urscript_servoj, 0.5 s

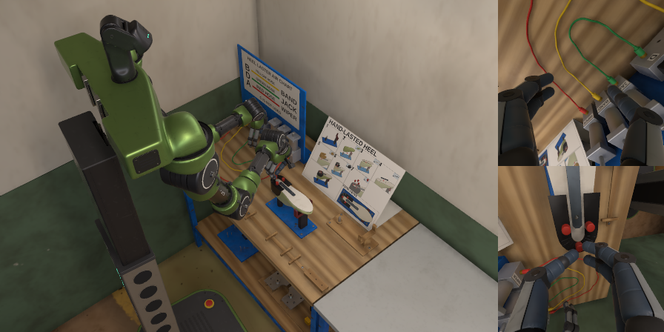R joints -34 22 71 -8 -63 -149, 539 109 981, -19 11 -97, -97 -14 18, 5, tips 0 -12 145, 12 10 147, -12 10 146. L joints 8 15 76 -26 -60 -145, 599 349 960, -6 7 -100, 79 62 0, 80, tips 0 49 146, 12 -48 147, -12 -48 147. Torso joints 824. Base. Camera -202 -1108 2506, 32 62 -72, 86 -51 -6
servoj([-0.5981, 0.3874, 1.2332, -0.1352, -1.0991, -2.5995]) # right
rq_move(244) # right
set_thumb([0.000, -0.012, 0.145]) # right
set_index([0.012, 0.010, 0.147]) # right
set_middle([-0.012, 0.010, 0.146]) # right
servoj([0.1439, 0.2668, 1.3272, -0.4552, -1.0415, -2.5290]) # left
rq_move(93) # left
set_thumb([0.000, 0.049, 0.146]) # left
set_index([0.012, -0.048, 0.147]) # left
set_middle([-0.012, -0.048, 0.147]) # left
set_torso([0.824])
set_base([0.000, 0.000, 0.0000])

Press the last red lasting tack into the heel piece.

servoj([-0.5980, 0.3877, 1.2305, -0.1353, -1.0964, -2.5992]) # right
rq_move(255) # right
set_thumb([0.000, -0.006, 0.143]) # right
set_index([0.012, 0.004, 0.145]) # right
set_middle([-0.012, 0.004, 0.146]) # right
set_thumb([0.000, 0.049, 0.145]) # left
set_index([0.012, -0.048, 0.146]) # left
set_base([0.000, 0.000, 0.0001])
